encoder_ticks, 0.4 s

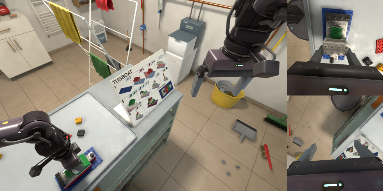R joints -14 141 41 121 -72 49 155, 387 -217 424, 0 0 -100, 0 100 0, 110. L joints 89 72 -120 127 -65 -18 95, 311 278 83, 0 0 -100, 73 69 0, 63. Torso joints 854. Base. Camera 133 -2 703, 66 -3 -75, -4 -100 0
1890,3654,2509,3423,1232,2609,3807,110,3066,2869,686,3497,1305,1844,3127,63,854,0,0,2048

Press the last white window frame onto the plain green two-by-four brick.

1890,3654,2509,3423,1232,2609,3808,110,3065,2868,686,3497,1306,1842,3127,76,854,0,0,2048
